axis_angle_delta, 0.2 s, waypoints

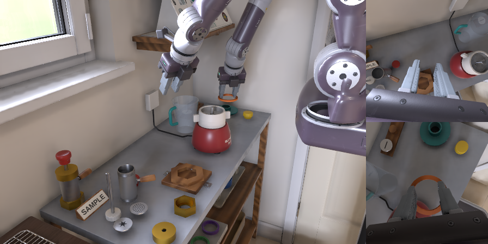R 442 -192 168, 25 -36 -90, -82 -57 1, 43. L 497 169 293, 47 -25 -84, -48 -88 0, 30. Base. Camera 63 918 575, 42 -81 -41, -89 -46 -2

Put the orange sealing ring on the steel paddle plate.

right position: 1.2 4.2 2.1; rotation: 0.02 -0.01 1.00 1.5; gripper: 4.5
left position: 0.0 0.0 0.0
